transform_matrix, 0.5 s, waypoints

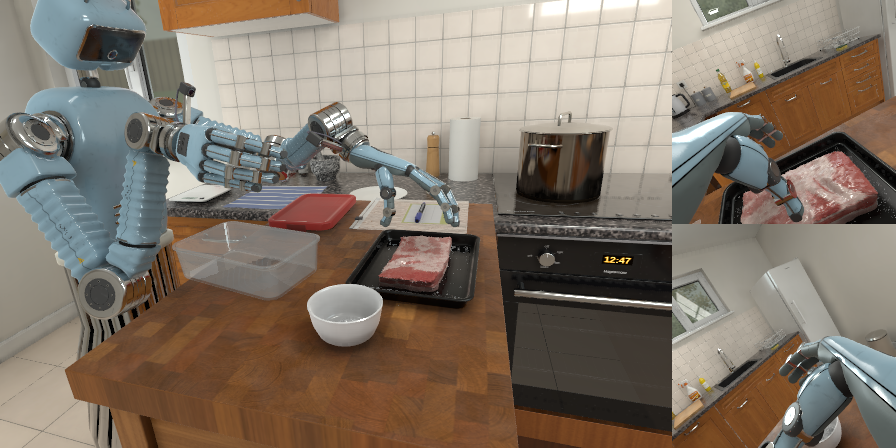R 549 -166 239, 79 53 -32, 57 -82 7, 108, tips 16 23 126, 25 155 127, 7 155 127, -11 156 122, -28 156 103. L 728 -26 94, 0 -30 -95, -99 11 -3, 103, tips 16 -59 127, 26 -176 117, 6 -181 122, -14 -177 115, -33 -165 94. Camera 847 -726 339, -31 89 -33, 95 31 -6
right matrix: 0.224 0.572 0.789 0.549 0.233 -0.818 0.526 -0.166 0.946 0.066 -0.316 0.239; gripper: 0.108; thumb: 0.016 0.023 0.126; index: 0.025 0.155 0.127; middle: 0.007 0.155 0.127; ring: -0.011 0.156 0.122; little: -0.028 0.156 0.103
left matrix: -0.117 -0.993 -0.002 0.728 -0.947 0.112 -0.300 -0.026 0.298 -0.033 -0.954 0.094; gripper: 0.103; thumb: 0.016 -0.059 0.127; index: 0.026 -0.176 0.117; middle: 0.006 -0.181 0.122; ring: -0.014 -0.177 0.115; little: -0.033 -0.165 0.094

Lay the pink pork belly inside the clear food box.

right matrix: 0.224 0.572 0.789 0.549 0.233 -0.818 0.526 -0.167 0.946 0.066 -0.316 0.239
left matrix: -0.110 -0.994 0.020 0.731 -0.984 0.107 -0.142 -0.034 0.139 -0.035 -0.990 0.020; ring: -0.013 -0.176 0.116
